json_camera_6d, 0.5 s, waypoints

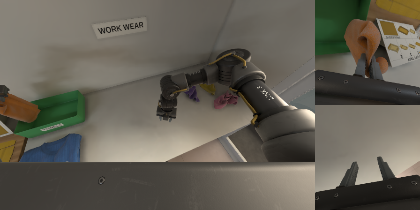R 52 93 679, 0 56 83, 98 15 -10, 49. L -882 -32 586, -54 41 74, -80 2 -60, 11. Base. Head 0 56. Camera 746, 0 -56 -83
{"right": {"position": [0.052, 0.093, 0.679], "rotation": [0.176, -0.817, 0.550, 0.984, 0.148, -0.095], "gripper": 0.049}, "left": {"position": [-0.882, -0.032, 0.586], "rotation": [0.257, 0.912, -0.320, -0.803, 0.017, -0.596], "gripper": 0.011}, "base": [0.000, 0.000, 0.000], "head": [-0.001, 0.977]}

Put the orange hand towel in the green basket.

{"right": {"position": [0.052, 0.093, 0.679], "rotation": [0.176, -0.817, 0.550, 0.984, 0.148, -0.095], "gripper": 0.049}, "left": {"position": [-0.880, -0.001, 0.633], "rotation": [0.274, 0.904, -0.329, -0.810, 0.033, -0.585], "gripper": 0.007}, "base": [0.000, 0.000, 0.000], "head": [0.000, 0.976]}
